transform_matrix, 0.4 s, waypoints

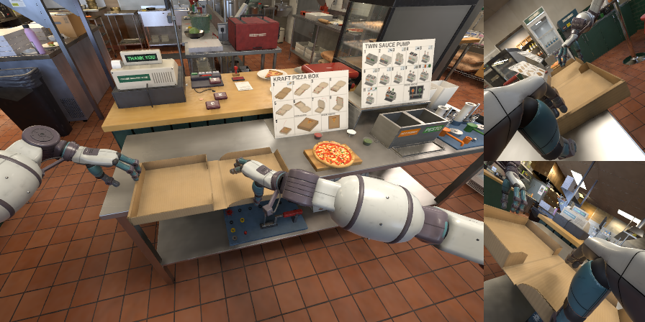R 651 -124 56, 36 19 -91, 82 41 41, 119, tips 22 -14 152, 30 130 154, 6 130 154. L 762 307 63, 1 -28 -96, -2 96 -28, 59, tips 21 -19 153, 30 -98 155, 6 -98 155. Base. Head -11 42. Camera 186 -16 611, 72 -15 -67, -20 -98 0
right matrix: -0.452 0.816 0.361 0.651 0.892 0.408 0.193 -0.124 0.010 0.409 -0.912 0.056; gripper: 0.119; thumb: 0.022 -0.014 0.152; index: 0.030 0.130 0.154; middle: 0.006 0.130 0.154
left matrix: -1.000 -0.019 0.011 0.762 -0.021 0.959 -0.281 0.307 -0.005 -0.281 -0.960 0.063; gripper: 0.059; thumb: 0.021 -0.019 0.153; index: 0.030 -0.098 0.155; middle: 0.006 -0.098 0.155
base: 0.000 0.000 0.000
head: -0.200 0.740

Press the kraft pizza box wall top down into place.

right matrix: -0.451 0.816 0.361 0.651 0.892 0.408 0.192 -0.125 0.009 0.409 -0.912 0.056; thumb: 0.021 -0.014 0.152; middle: 0.006 0.130 0.155
left matrix: -1.000 -0.019 0.007 0.762 -0.021 0.946 -0.323 0.320 -0.001 -0.323 -0.946 0.054; gripper: 0.078; thumb: 0.022 -0.007 0.153; index: 0.030 -0.108 0.155; middle: 0.006 -0.108 0.155
